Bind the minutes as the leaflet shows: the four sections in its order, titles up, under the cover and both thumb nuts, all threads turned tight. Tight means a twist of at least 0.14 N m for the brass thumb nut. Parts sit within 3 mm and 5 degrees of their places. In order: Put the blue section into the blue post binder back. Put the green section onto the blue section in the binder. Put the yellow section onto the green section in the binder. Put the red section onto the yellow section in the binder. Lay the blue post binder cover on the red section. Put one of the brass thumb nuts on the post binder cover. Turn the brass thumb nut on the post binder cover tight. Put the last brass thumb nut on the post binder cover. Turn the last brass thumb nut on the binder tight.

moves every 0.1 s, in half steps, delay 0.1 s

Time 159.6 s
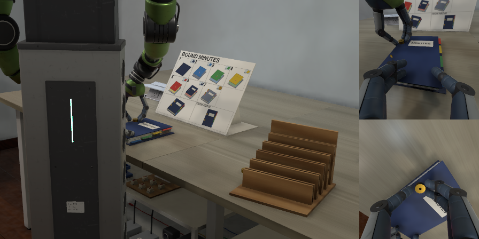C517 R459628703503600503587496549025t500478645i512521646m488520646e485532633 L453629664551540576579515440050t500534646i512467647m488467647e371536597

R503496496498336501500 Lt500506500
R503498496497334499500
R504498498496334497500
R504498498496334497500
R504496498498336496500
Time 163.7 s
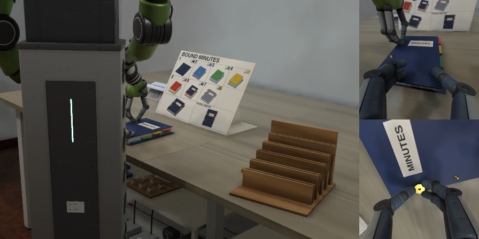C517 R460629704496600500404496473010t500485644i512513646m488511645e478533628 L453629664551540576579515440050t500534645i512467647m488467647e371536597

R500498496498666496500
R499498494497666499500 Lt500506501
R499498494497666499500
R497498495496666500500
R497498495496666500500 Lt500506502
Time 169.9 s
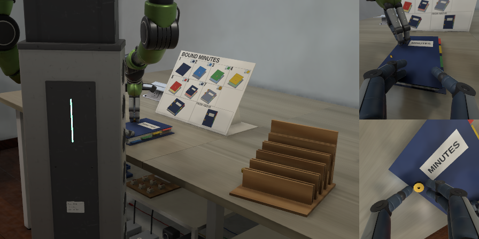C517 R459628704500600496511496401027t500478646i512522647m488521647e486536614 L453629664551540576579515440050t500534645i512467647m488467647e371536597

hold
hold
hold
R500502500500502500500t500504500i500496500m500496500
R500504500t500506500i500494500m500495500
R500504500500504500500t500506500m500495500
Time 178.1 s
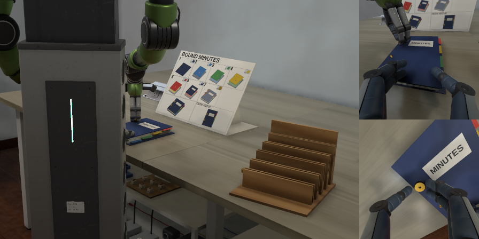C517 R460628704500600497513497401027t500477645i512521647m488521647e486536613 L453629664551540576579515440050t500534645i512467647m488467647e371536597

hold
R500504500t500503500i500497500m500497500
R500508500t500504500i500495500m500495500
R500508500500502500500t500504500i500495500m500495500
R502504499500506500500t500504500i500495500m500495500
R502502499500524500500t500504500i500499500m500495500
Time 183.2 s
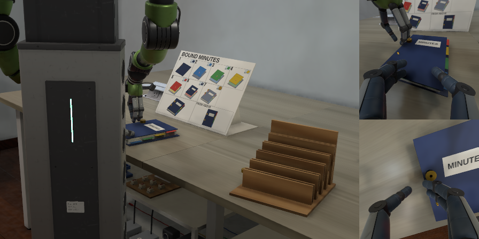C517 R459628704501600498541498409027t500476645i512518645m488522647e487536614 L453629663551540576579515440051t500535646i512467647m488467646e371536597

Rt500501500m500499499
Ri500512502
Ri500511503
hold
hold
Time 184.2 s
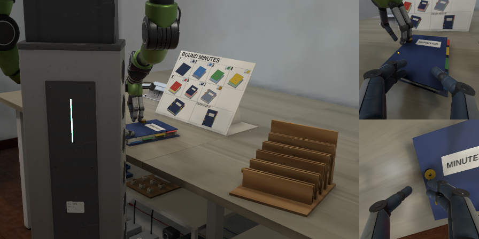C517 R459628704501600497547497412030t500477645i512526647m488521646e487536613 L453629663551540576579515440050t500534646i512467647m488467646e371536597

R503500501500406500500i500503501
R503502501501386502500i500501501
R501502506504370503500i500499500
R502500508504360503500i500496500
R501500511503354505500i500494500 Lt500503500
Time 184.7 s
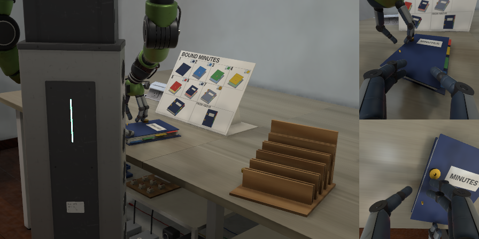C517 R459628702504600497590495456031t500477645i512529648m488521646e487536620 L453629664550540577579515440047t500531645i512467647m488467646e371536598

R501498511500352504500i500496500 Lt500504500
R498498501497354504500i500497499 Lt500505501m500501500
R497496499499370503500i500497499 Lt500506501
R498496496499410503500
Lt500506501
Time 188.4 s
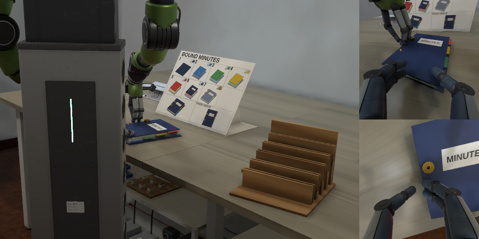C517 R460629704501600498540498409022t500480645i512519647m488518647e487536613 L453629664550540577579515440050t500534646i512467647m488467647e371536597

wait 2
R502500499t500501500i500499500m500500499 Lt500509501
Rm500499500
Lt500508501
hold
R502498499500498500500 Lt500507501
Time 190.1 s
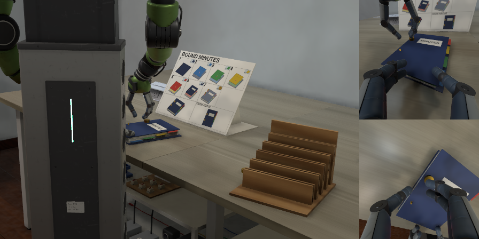C517 R467625703503600500599497486027t500478645i512521647m488521647e488536620 L453629664551540576579515440051t500535646i512467647m488467647e371536597

R529498499499396503500
R529500499498404501500
R520506499500414500500 Lt500505501
R512512498500424500500
R505516497500438500500 Lt500504501
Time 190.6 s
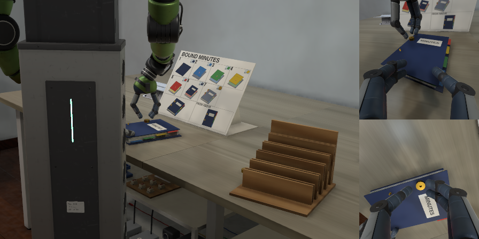C517 R471626703502600502589498545027t500478645i512521647m488521647e488533631 L453629664551540576579515440051t500535646i512467647m488467647e371536597

R504516498497450499500 Lt500504500
R502510499497468499500
hold
R501502497500494500500
R501500497
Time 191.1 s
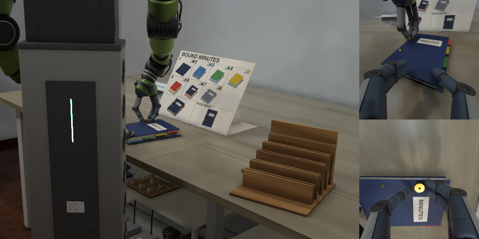C517 R471628703502600501579498561027t500478645i512521647m488521647e488531637 L453629664551540576579515440051t500535645i512467647m488467647e371536597

Lt500503501
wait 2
R500504500t500505500i500494500m500494500 Lt500503500
R499508498500502500500
R499508498t500505500i500494500m500494500
R499506498500506500500t500505500i500494500m500494500
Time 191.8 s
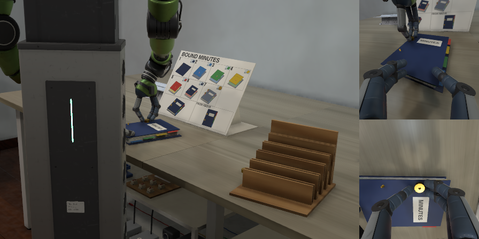C517 R471629703502600501580498560018t500482645i512517647m488517647e488531637 L453629664551540576579515440051t500535645i512467647m488467647e371536597

R500502500500526500500t500505500i500494500m500494500 Lt500502501
R500502500500548500500t500505498i500495498m500495498 Lm500499500
R500504500500566500500t500517492i500486493m500485493
R500504500500570500500t500527484i500478488m500477488
R500502500500554500500t500530482i500475487m500476487
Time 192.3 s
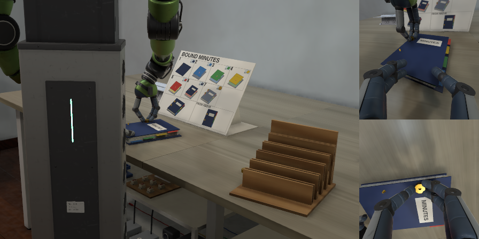C517 R471629703502600500594498535009t500486644i512513646m488512646e488532633 L453629664551540576579515440050t500534646i512467647m488467647e371536597

Rt500528483i500476488m500477488
Rt500527484
Lt500502500
hold
hold
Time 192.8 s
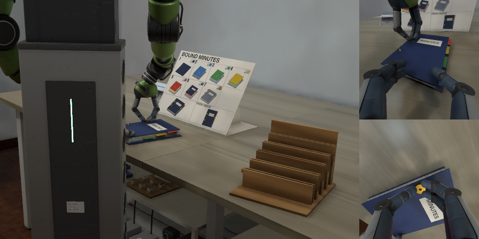C517 R471629703502600500598498522009t500487643i512512646m488512646e489533630 L453629664551540576579515440050t500534645i512467647m488467647e371536597

R502500499502524499500
R502500499502546499500
R502500499500566500500 Lm500501500
R500500500500570500500
R500500500500554500500
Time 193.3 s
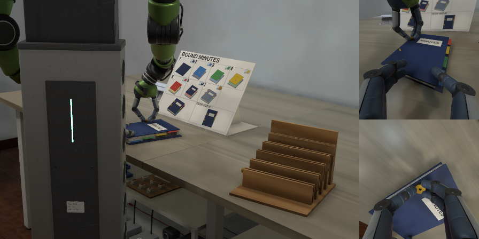C517 R471629703503600500600497494009t500487643i512512646m488512646e489535625 L453629664551540576579515440050t500534645i512467647m488467647e371536597

hold
hold
Lt500502501
hold
hold
hold
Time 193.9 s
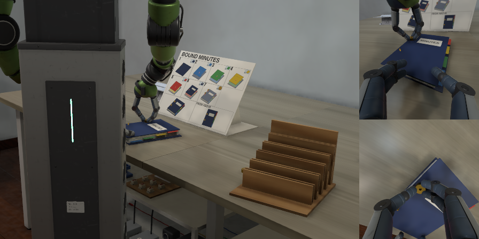C517 R471629703503600500598497480009t500487643i512513646m488512646e489535623 L453629664551540576579515440050t500534646i512467647m488467647e371536597

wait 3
R501502497500540500500
R502502499500580500500
R502502499500612500500 Lt500503501
R502502499500624500500
R502502499501620502500 Lt500503500
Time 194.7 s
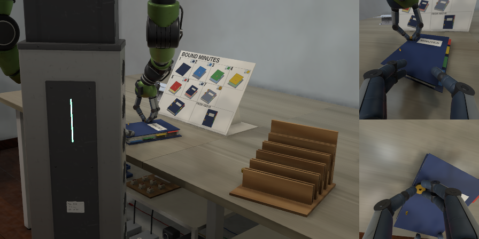C517 R471629704503600497572496431009t500487643i512512646m488512646e488536616 L453629663551540576579515440050t500534646i512467647m488467647e371536597

R501502497503612501500
R501502497503592501500
R501502497503562501500
hold
hold
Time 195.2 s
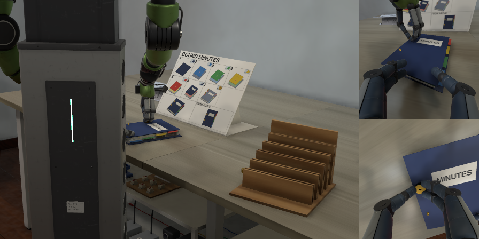C517 R471629704501600497531497405009t500487643i512512646m488512646e488537611 L453629664551540576579515440050t500534645i512467647m488467647e371536597

Lm500499500
hold
Lt500503501
R498500496t500517493i500485494m500485494 L495508496
R498494496t500503499i500497499m500497499 L495502496
R500492496500490500500t500499500i500501500m500501500 L496496497
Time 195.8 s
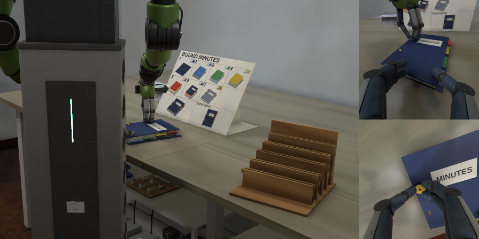C517 R471629704501600498530497405010t500485644i512513646m488512646e488537611 L453629664551540576579515440050t500534646i512467647m488467647e370536597

R501492497500468500500t500498500i500502500m500502500 L496488497
R501494497500442500500t500498499i500503499m500503499 L498482501500502504500
R499494498500414500500t500497500i500506500m500507500 L506480508499506503500
R497496499501396502500t500495500i500506500m500508500 L512484519497512504500t500499500
R497498499501376502500t500494501m500506501 L517492529494516505500t500498500
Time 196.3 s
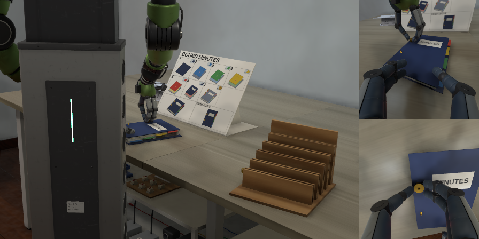C517 R471628703503600497570496429024t500479644i512519646m488520646e488537613 L454626665552542574576516437052t500536646i512467647m488467647e369536595

R498498501501360502500t500495501 L521496541491520509500t500498499
R498498501501346502500t500499501 L524498546489522510500
R498498501502338504500i500501500 L522498547488524511500
R497498499499336503500 L520500543489522510500
R498498496499336503500t500501500 L518500538491520509500
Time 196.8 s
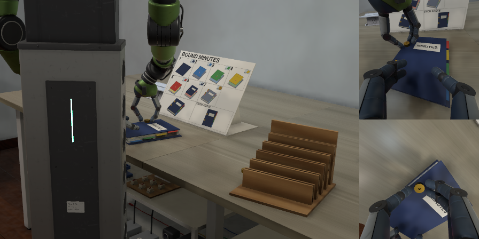C517 R471629703503600502597496524028t500477645i512521646m488522647e489534627 L459626674560550563565516426050t500534645i512467647m488467647e375537600

R500496496498336501500 L515504528492514506500
R500496496497334499500 L508510516
R503496496497334499500 L503514505
R503496496496334497500 L500516500
R503496496498336496500 L500514500
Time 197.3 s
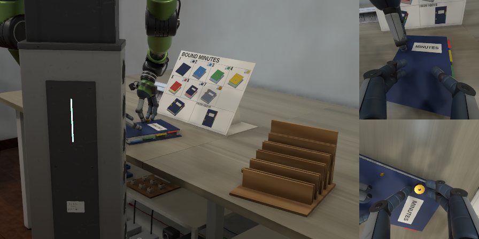C517 R471629703499600504521496598027t500477645i512521646m488522647e485528643 L460628676561553558561515422050t500534645i512467647m488467647e380537605

R503498496498336496500 L499512498
R503498496498336496500 L499510498
R503498501498334496500 L499512498501500502500
R503498501501334497500 Lt500500501
R503498501501334497500
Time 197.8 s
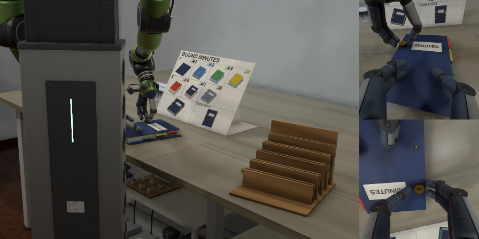C517 R471628703496600502429496571027t500477645i512521646m488522647e479528642 L461629676562553558561514422050t500533645i512467647m488467647e381537607

R503500501501334497500 L497512499t500501501
R503498501503334496500 Lt500501501m500501500
R503498501503334496500
R501498502504334498500
R501498502504336498500 Lt500501501
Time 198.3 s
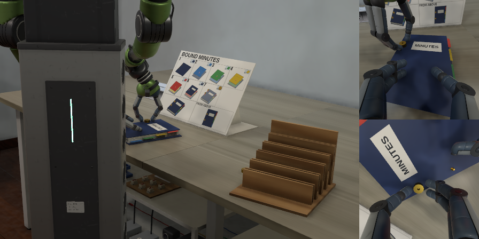C517 R471628703496600497410496458027t500477645i512521646m488522647e482534626 L461629676563552558560514422050t500534645i512467647m488467647e381537607

R501498502504338500500
R501498502504350500500
R499498503505366502500 Lt500502501
R500498504505382502500
R500498504505404502500
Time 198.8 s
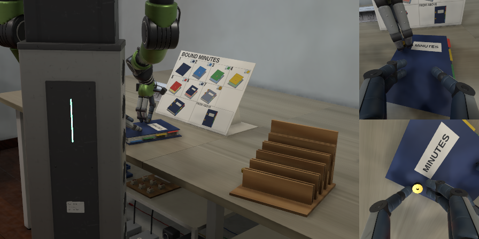C517 R471629703499600495475495403027t500477645i512521646m488522647e487537613 L461629676563552558560514421050t500534645i512467647m488467647e381537607

R503498505505436502500
Lm500501499
L499512498
hold
R500498500 Lm500499500
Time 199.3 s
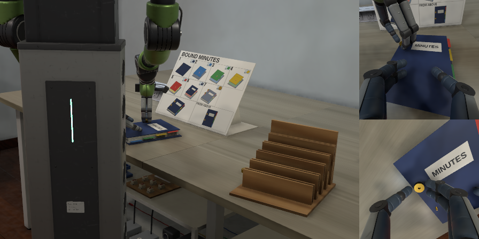C517 R471628704500600497503497400027t500477645i512521646m488522647e488537611 L461629676563552557560514421049t500534645i512467647m488468646e381537607

hold
R500500500t500505500i500496500m500495500
R500506500
R500508500500502500500t500505500m500495500
Rt500505500i500496500m500495500 Lt500503502
R502504499500512500500t500505500i500496500m500495500
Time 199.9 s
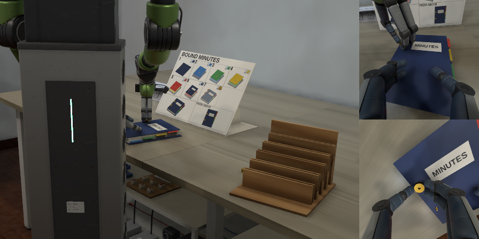C517 R471629704499600497502497400018t500482645i512518646m488517647e488537611 L461629676563553558560514422049t500533645i512467647m488467646e381537607

R502502499500530500500t500499500i500496500m500495500
R503502496499554498500i500501500m500495500 Lt500504501
R504502498499582498500t500505498i500498499m500498499
R504502500500604500500t500520492i500489496m500489495 Lt500504500
R506502499499624498500t500531484i500480491m500481490
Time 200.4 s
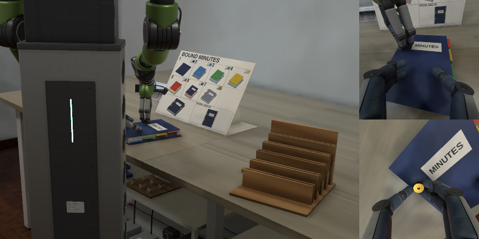C517 R471629704498600497466497406015t500481646i512516646m488509645e487536614 L460629676563552558560514422051t500535646i512467647m488467646e381537607

R507502496499640498500t500536480i500475489m500479489
R505502493499652498500i500475488m500487493
R507502492498658496500t500524486 Lt500499501
R508502489498626496500t500520489i500481491m500491496 Lt500498500
R509500491497580495500t500516491i500486494 Lt500497500
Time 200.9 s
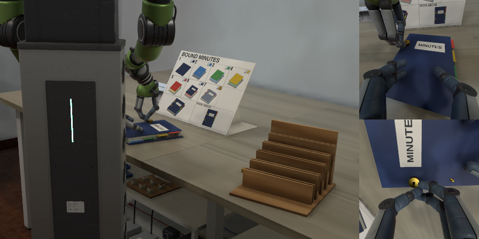C517 R471629705495600500406496466000t500499639i512505642m488499640e481534627 L461629676563552557560513421054t500538646i512467647m488467646e381537607

Rt500513493i500489496m500492497 Lt500496500
Rt500492507i500509505m500506506 Lt500495500
Rt500492507 Lt500494500
Rt500494506i500507503m500503504 Lt500494500
Rt500498501i500495498m500499500 Lt500494500
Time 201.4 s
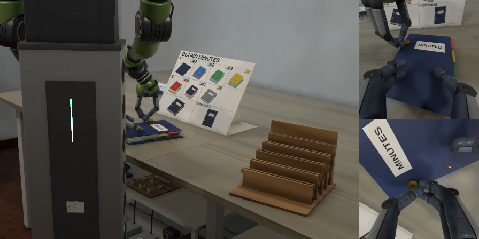C517 R471628704498600501400498491000t500501642i512511646m488503645e480533630 L461629676563552558561513422053t500537646i512467647m488467646e381537607

R505504493t500495501i500495498m500502500 Lt500493500
R505496493t500486503i500503500m500510501
R505488493498500501500t500478504i500512501m500518502 Lt500493500
R503480494t500477505i500513501m500519503
R506482495t500477504
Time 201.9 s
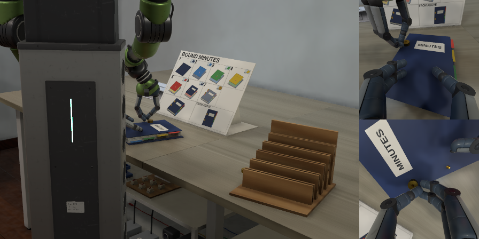C517 R472627703498600500400498491007t500490643i512516646m488513646e481534628 L461629676563552557560513421050t500534646i512467647m488467646e381537607

R508484498t500485501
R514490497t500496500
R520496494t500502500
R518500495 Lt500498500
R512502496
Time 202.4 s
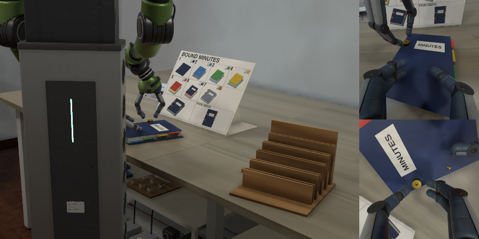C517 R474625703497600500400497491030t500475645i512522647m488522647e482534626 L461629676563552558560514422048t500532646i512467647m488467646e381537607

R506504499
R502508499 Lt500499500m500500501
R500508500 Lt500500499
Lt500501500
hold
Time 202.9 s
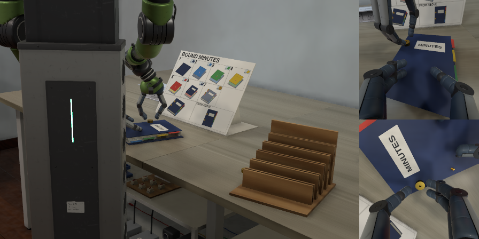C517 R475626702497600500400497491029t500476645i512522647m488522647e482534626 L461629677562552558561514422048t500532645i512467647m488467647e381537607

hold
R499506498 Lt500501501m500499500
R499512498
R499514498 Lt500502501
R500514500
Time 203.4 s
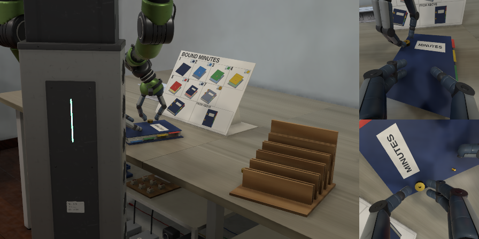C517 R475628702497600500400497491029t500476645i512522647m488522647e482534627 L461629677562552558561514422048t500532645i512467647m488467647e381537607

R500512500 Lm500499500
Lt500503501
hold
hold
Lt500503501
Lt500504501
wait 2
R501502497499500503500t500505500i500495500m500494500 Lt500504501
R502504499498500505500
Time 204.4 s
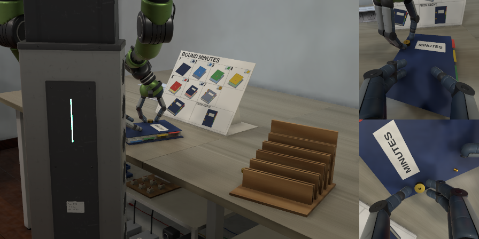C517 R475629703497600500400497491028t500477646i512522647m488521647e482534627 L461629677563552558561514422049t500533645i512467647m488467647e381537607

R502504499499500507500t500505500i500495500m500494500
R500504500499500507500t500505500i500495500m500494500 Lt500505501
R499504498t500506500i500495500m500494500
Ri500494500m500494500
Rt500507499i500500499m500500499
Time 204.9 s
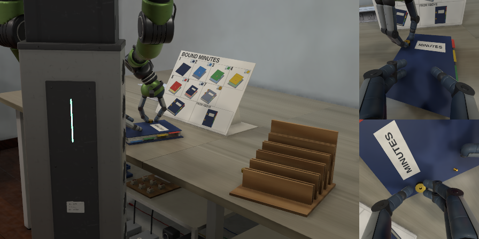C517 R475629703495600500401495491016t500481646i512516647m488514647e482534627 L461629677562552558561514422049t500533645i512467647m488467647e381537607

Rt500506500 Lt500506501
Rt500512495i500489496m500489496
Rt500522488i500479491m500478491
Rt500530481i500471486m500472486
Ri500473487m500474487
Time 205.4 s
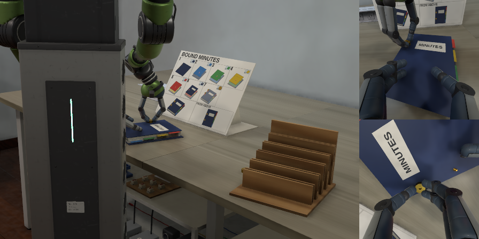C517 R475629703494600500401494491008t500487644i512513646m488510646e482534627 L461629677562552558561514422050t500534645i512467647m488467647e381537607

R499502498501502502500t500528484i500474488 Lt500506501
R499504498500514500500
R501508497498530501500t500522487i500477488m500478488
R501508497498542501500
R500508496498546501500
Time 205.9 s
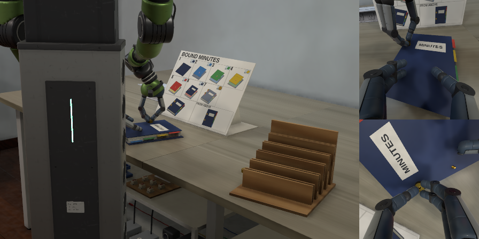C517 R475628703494600500400494502002t500491641i512512646m488508646e482533629 L461629677562552558561514422050t500534645i512467647m488467647e381537607

R500508496500536500500
hold
hold
Lt500507501
hold
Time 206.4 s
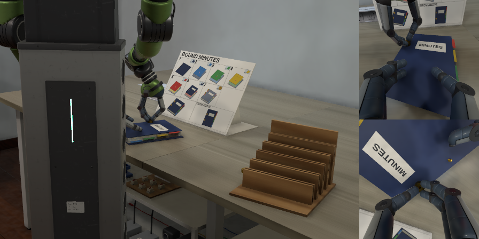C517 R475628703494600502402494518002t500491641i512512646m488508646e482533631 L461629677562552558561514422050t500534645i512467647m488467647e381537607

hold
R501506497t500520489i500479490m500481490
R501502497499500498500t500508497i500491496m500493496
Rt500492503i500505500m500508500
Rt500487504i500510501m500513501
Rt500485504i500511501m500515502
R501504497t500483504m500510501
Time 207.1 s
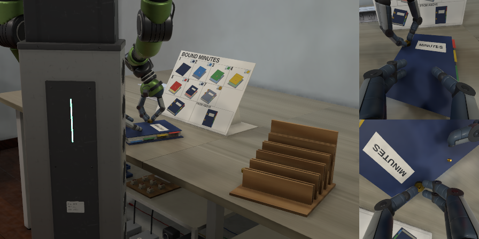C517 R475628702495600501402495518020t500482644i512519646m488518646e481533631 L461629677562552558561514422050t500534645i512467647m488467647e381537607

Ri500503500m500504500
R500498500500500500500t500498500
Rt500501500i500499500m500499500
Rt500502500
Rt500503500
hold
R502500499500496500500 Lt500506502
R500498500500476500500
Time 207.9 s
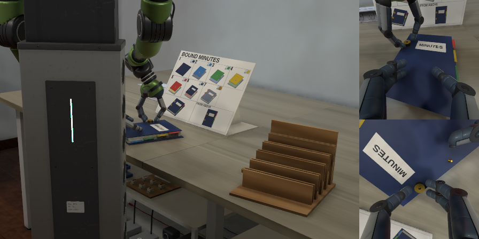C517 R475629702495600501402495517027t500477646i512522647m488521646e481533631 L461629677562552558561514422050t500534646i512467647m488467647e381537607

R500496500499452498500
R500496500501420497500
R500498500502398499500
R500498500502382499500 Lt500506501
R502500499502376499500
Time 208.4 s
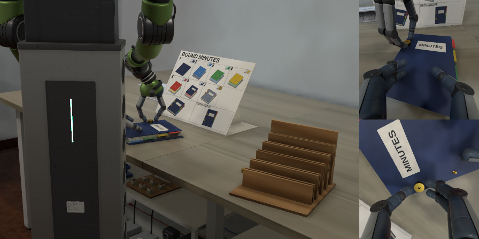C517 R475628703496600498409496459027t500477646i512522647m488521646e483535623 L461629677563552558561514422050t500534646i512467647m488467647e381537607

R502500499502372499500 Lt500507500
R502500499502372499500
R500498500503374501500
R500498500503380501500
R502500504501394502500
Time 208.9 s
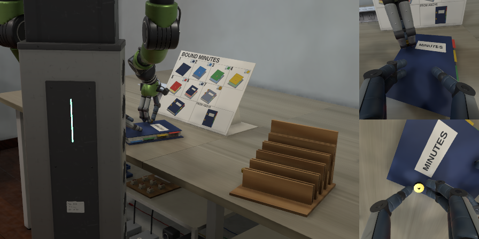C517 R474628702498600495463495407027t500477646i512522647m488521646e487537612 L461629677562552558561514422050t500534645i512467647m488467647e381537607

R502502504498412501500 Lt500506501
R503504505494440501500
R502506504491468500500
R501506502
hold
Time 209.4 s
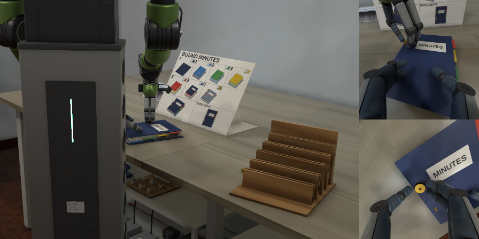C517 R475629703500600491502491400027t500477646i512522647m488521646e488537613 L461629677562552558561514422050t500534645i512467647m488467647e381537607

R502502499498498501500
hold
hold
hold
Rt500503500i500498500m500498500
Rt500510500i500489500m500490500
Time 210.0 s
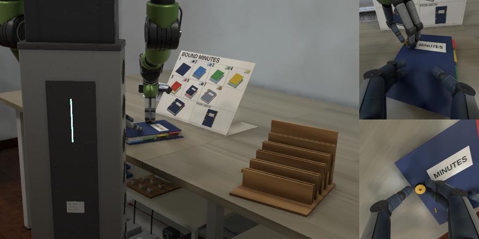C517 R475629703500600490503490401026t500478646i512521647m488521646e488536613 L461629677562552558561514422050t500534645i512467647m488467647e381537607

R499500498t500507498i500495499m500495499
Rt500502500i500499500m500499500
R499502498t500504499i500497499m500497499
Rt500516493i500486495m500487495
Rt500527486i500478491m500478491
Rt500531481i500474488m500475488
